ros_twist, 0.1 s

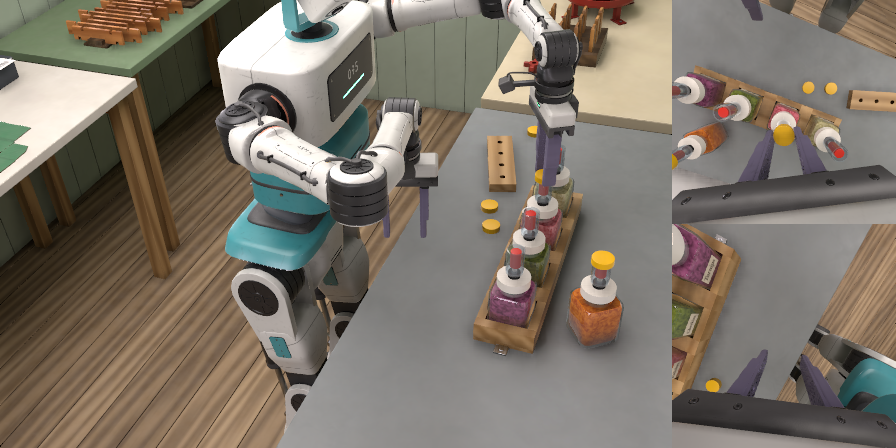R 280 -90 108, 0 0 -100, -95 -32 0, 60. L 514 59 195, 0 0 -100, -49 87 0, 37. Base. Camera 744 -1269 1096, -37 71 -61, 91 41 -8

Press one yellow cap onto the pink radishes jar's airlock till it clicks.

right_twist: {linear: {x: 0.000, y: 0.000, z: 0.000}, angular: {x: 0.00, y: 0.00, z: 0.00}}
right_gripper: {position: 0.060}
left_twist: {linear: {x: 0.000, y: 0.000, z: 0.000}, angular: {x: 0.00, y: 0.00, z: 0.00}}
left_gripper: {position: 0.027}
cmd_vel: {linear: {x: 0.000, y: 0.000}, angular: {z: 0.00}}
